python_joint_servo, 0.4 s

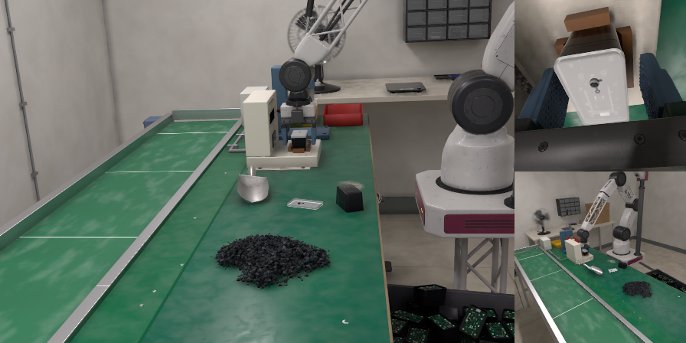R joints 3 -29 63 108 0 38 87, 505 -25 63, 0 0 -100, -100 0 0, 70. Camera 343 1723 479, 16 -95 -28, -99 -15 -6
arm.servo_j([0.052, -0.515, 1.099, 1.892, 0.003, 0.662, 1.518])
arm.gripper.move(0.070)

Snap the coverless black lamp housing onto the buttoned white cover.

arm.servo_j([0.052, -0.535, 1.096, 1.889, 0.002, 0.688, 1.518])
